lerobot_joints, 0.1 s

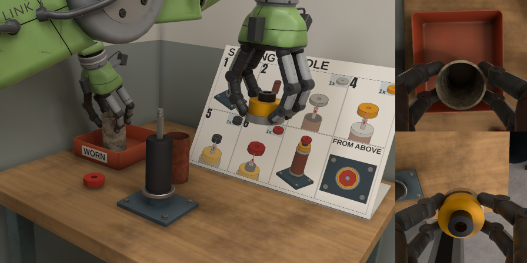R joints 17 7 90 16 120 148 -150, 542 -339 1094, 0 0 -100, -29 -96 0, 36, tips 19 -26 146, 18 27 146, -18 25 145, -18 -26 146. L joints -11 35 32 27 25 -87 116, 730 75 950, 34 -6 -94, -18 -98 0, 39, tips 19 27 146, 18 -28 146, -18 -28 146, -18 28 146. Torso joints 788. Camera -69 -513 1268, 86 40 -32, 43 -90 5
{"right_j1.pos": 17.0, "right_j2.pos": 7.0, "right_j3.pos": 89.6, "right_j4.pos": 16.1, "right_j5.pos": 119.8, "right_j6.pos": 147.8, "right_j7.pos": -150.4, "right_grip.pos": 29, "right_thumb_x.pos": 18.9, "right_thumb_y.pos": -25.5, "right_thumb_z.pos": 145.5, "right_index_x.pos": 18.4, "right_index_y.pos": 27.0, "right_index_z.pos": 145.7, "right_middle_x.pos": -18.4, "right_middle_y.pos": 25.3, "right_middle_z.pos": 145.5, "right_ring_x.pos": -18.4, "right_ring_y.pos": -26.1, "right_ring_z.pos": 145.7, "left_j1.pos": -10.7, "left_j2.pos": 34.9, "left_j3.pos": 32.3, "left_j4.pos": 26.6, "left_j5.pos": 25.3, "left_j6.pos": -87.3, "left_j7.pos": 115.7, "left_grip.pos": 31, "left_thumb_x.pos": 19.1, "left_thumb_y.pos": 26.8, "left_thumb_z.pos": 146.2, "left_index_x.pos": 18.4, "left_index_y.pos": -27.8, "left_index_z.pos": 145.9, "left_middle_x.pos": -18.4, "left_middle_y.pos": -28.4, "left_middle_z.pos": 146.1, "left_ring_x.pos": -18.4, "left_ring_y.pos": 27.9, "left_ring_z.pos": 145.9, "t1.pos": 788.2}

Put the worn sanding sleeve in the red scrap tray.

{"right_j1.pos": 17.0, "right_j2.pos": 7.1, "right_j3.pos": 89.6, "right_j4.pos": 16.1, "right_j5.pos": 119.7, "right_j6.pos": 147.8, "right_j7.pos": -150.5, "right_grip.pos": 17, "right_thumb_x.pos": 18.1, "right_thumb_y.pos": -3.5, "right_thumb_z.pos": 137.4, "right_index_x.pos": 22.4, "right_index_y.pos": -8.0, "right_index_z.pos": 130.7, "right_middle_x.pos": -14.4, "right_middle_y.pos": -6.7, "right_middle_z.pos": 132.5, "right_ring_x.pos": -14.4, "right_ring_y.pos": 7.9, "right_ring_z.pos": 130.7, "left_j1.pos": -10.7, "left_j2.pos": 34.8, "left_j3.pos": 32.2, "left_j4.pos": 26.6, "left_j5.pos": 25.2, "left_j6.pos": -87.3, "left_j7.pos": 115.6, "left_grip.pos": 32, "left_thumb_x.pos": 19.1, "left_thumb_y.pos": 27.8, "left_thumb_z.pos": 146.2, "left_index_x.pos": 18.4, "left_index_y.pos": -28.8, "left_index_z.pos": 145.9, "left_middle_x.pos": -18.4, "left_middle_y.pos": -29.4, "left_middle_z.pos": 146.1, "left_ring_x.pos": -18.4, "left_ring_y.pos": 28.9, "left_ring_z.pos": 145.9, "t1.pos": 788.2}
